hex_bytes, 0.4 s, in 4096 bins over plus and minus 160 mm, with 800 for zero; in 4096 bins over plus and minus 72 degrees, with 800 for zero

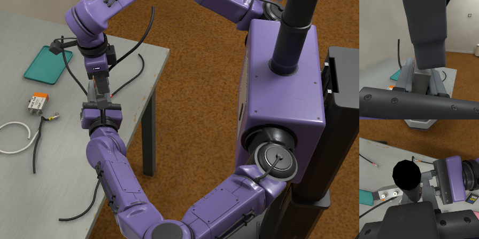R -157 895 827, 9 100 1, 17 -1 -99, 16. L -179 939 856, -20 0 98, 95 26 20, 24. Camera 2049, 3 78 63, 100 -4 0

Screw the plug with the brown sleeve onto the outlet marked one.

7FA8127FA6D07EFB67FFF800800800800800800FEE
